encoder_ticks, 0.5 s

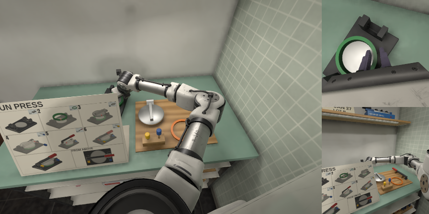R joints 55 85 -97 97 67 -52 -150, 883 -18 39, 55 18 -82, 33 -95 1, 25. Torso joints 620. Base. Camera 243 -27 609, 62 -23 -75, -35 -94 0
2674,3014,944,3151,2806,1455,343,25,620,0,0,2048

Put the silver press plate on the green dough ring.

2691,3033,962,3180,2819,1435,354,44,620,0,0,2048
